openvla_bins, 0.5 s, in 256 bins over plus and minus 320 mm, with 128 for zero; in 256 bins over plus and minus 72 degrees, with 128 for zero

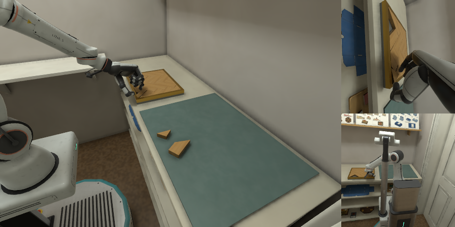R -175 -114 858, 54 80 27, 46 -55 70, 25, tips 23 34 155, 24 99 157, 8 61 105, -14 57 94, -30 55 85. Base. Camera 1326, 0 -79 -61

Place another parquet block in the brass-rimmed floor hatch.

130 131 129 128 128 128 48 128 128 128 128 128 128 128 128 128 128 128 128 128 128 128 128 128 128
